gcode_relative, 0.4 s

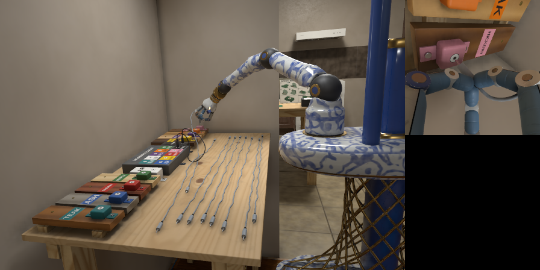R 679 -449 107, 66 -18 -73, 69 -24 69, 2, tips 0 -7 130, 10 4 133, -9 4 133. Base. Camera 244 1155 395, 25 -94 -23, -97 -24 -6

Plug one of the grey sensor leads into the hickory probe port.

G91 G1 X2.9 Y-3.6 Z-7.7 A0.0 B0.0 C0.0 S0.0
